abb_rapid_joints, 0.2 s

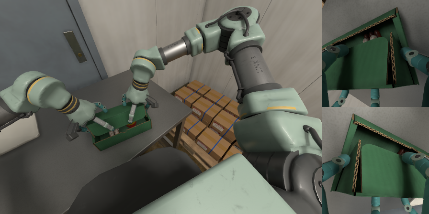R joints 112 31 -117 113 -95 60 151, 462 -65 111, 8 30 -95, 0 96 30, 101, tips 0 -55 146, 52 29 147, -52 31 147. L joints 79 35 -72 117 -129 105 143, 454 79 111, 10 -29 -95, -11 95 -30, 101, tips 0 55 147, 52 -28 147, -53 -31 147. Torso joints 295. Base. Camera 94 -33 528, 61 -28 -74, -42 -91 0
T_ROB_R: MoveAbsJ [111.8,31.1,-116.6,113.5,-94.8,60.3,150.7], vmax, fine, tool0;
T_ROB_R: g_MoveTo 100.9;
T_ROB_R: Set_thumb [0.0,-55.3,146.3];
T_ROB_R: Set_index [51.9,28.6,146.8];
T_ROB_R: Set_middle [-52.3,30.9,146.6];
T_ROB_L: MoveAbsJ [79.1,35.5,-71.9,116.8,-129.0,105.3,143.4], vmax, fine, tool0;
T_ROB_L: g_MoveTo 101.0;
T_ROB_L: Set_thumb [0.0,54.8,146.8];
T_ROB_L: Set_index [52.3,-27.7,146.9];
T_ROB_L: Set_middle [-53.0,-31.3,147.0];
Set_torso [294.9];
Set_base [0.0,0.0,0.0];

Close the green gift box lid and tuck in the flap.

T_ROB_R: MoveAbsJ [111.0,31.0,-116.7,113.0,-94.8,59.8,150.8], vmax, fine, tool0;
T_ROB_R: g_MoveTo 104.7;
T_ROB_R: Set_thumb [0.0,-59.8,146.4];
T_ROB_R: Set_index [52.1,29.5,146.7];
T_ROB_R: Set_middle [-52.9,30.2,146.5];
T_ROB_L: MoveAbsJ [78.4,35.4,-71.9,116.4,-129.1,104.8,143.6], vmax, fine, tool0;
T_ROB_L: g_MoveTo 105.3;
T_ROB_L: Set_thumb [0.0,59.9,146.4];
T_ROB_L: Set_index [52.4,-29.6,146.9];
T_ROB_L: Set_middle [-53.8,-30.9,146.6];
Set_base [0.2,0.0,0.0];
